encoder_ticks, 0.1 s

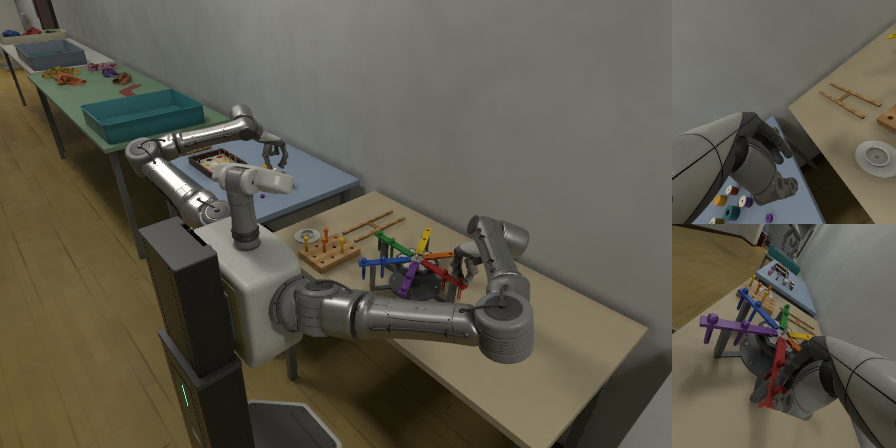R joints 80 85 -69 112 125 -56 -37, 577 -279 132, 1 4 -100, 25 97 4, 11, tips 16 38 135, 25 65 136, 7 65 136, -11 44 67. L joints 103 121 -86 125 98 -64 25, 472 521 248, 0 0 -100, -100 4 0, 28, tips 15 -28 134, 26 -73 136, 7 -73 135, -11 -43 71. Torso joints 563. Base. Camera -362 -841 952, 54 66 -52, 77 -64 -1
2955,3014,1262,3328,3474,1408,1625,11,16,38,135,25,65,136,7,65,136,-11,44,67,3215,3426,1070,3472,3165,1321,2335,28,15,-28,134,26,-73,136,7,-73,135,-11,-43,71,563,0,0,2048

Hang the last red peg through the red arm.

2950,3014,1261,3330,3471,1413,1623,0,17,41,134,25,63,135,7,63,135,-11,44,67,3215,3426,1070,3472,3165,1320,2335,29,15,-29,134,26,-73,136,7,-72,135,-11,-43,71,563,0,0,2048
